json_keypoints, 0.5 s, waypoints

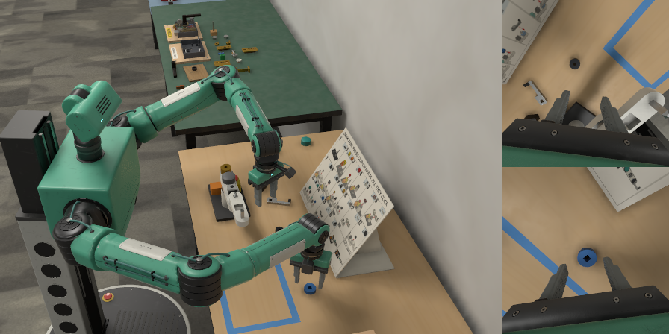R 705 -180 42, 0 1 -100, 96 -27 0, 60. L 569 66 151, 0 0 -100, -71 -71 0, 52. Base. Camera 607 -1343 1325, -5 80 -60, 100 5 -1
{"right": {"points": [704.9, -181.1, 162.3, 666.7, -169.5, 42.2, 744.1, -191.2, 42.4]}, "left": {"points": [569.1, 66.7, 271.5, 543.5, 40.8, 151.5, 594.6, 92.0, 151.4]}, "base": [0.0, 0.0, 0.000]}

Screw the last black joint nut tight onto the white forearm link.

{"right": {"points": [705.1, -181.0, 161.8, 666.9, -169.4, 41.7, 744.3, -191.1, 41.9]}, "left": {"points": [611.9, 74.6, 160.5, 594.1, 43.4, 40.4, 630.9, 105.6, 40.6]}, "base": [0.1, 0.1, 0.000]}
